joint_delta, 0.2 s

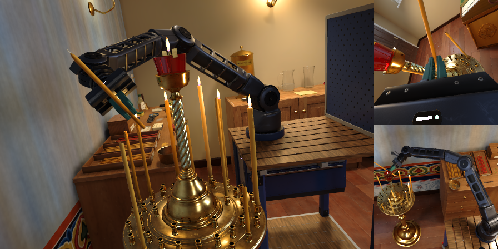R joints -19 50 52 67 29 57 -52, 651 706 372, -51 75 -42, 82 27 -51, 7. Camera 508 1255 478, 3 -96 -27, -99 0 -14

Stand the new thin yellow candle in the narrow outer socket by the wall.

R485582529420482527377493
